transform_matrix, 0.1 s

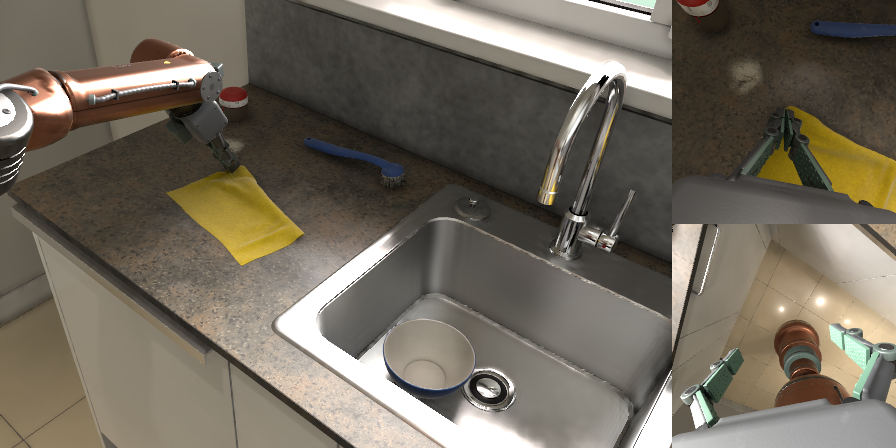R 510 13 1150, 0 0 -100, 0 -100 0, 138. L 359 1036 943, 31 37 -88, 66 -75 -9, 1. Camera 443 2 1580, 10 79 -61, 99 -9 4
right matrix: 1.000 0.000 -0.001 0.510 0.000 -1.000 0.000 0.013 -0.001 0.000 -1.000 1.150; gripper: 0.138
left matrix: 0.689 0.656 0.307 0.359 0.547 -0.749 0.374 1.036 0.476 -0.090 -0.875 0.943; gripper: 0.001

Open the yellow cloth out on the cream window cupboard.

left matrix: 0.689 0.657 0.306 0.360 0.548 -0.748 0.374 1.036 0.475 -0.089 -0.875 0.942; gripper: 0.000
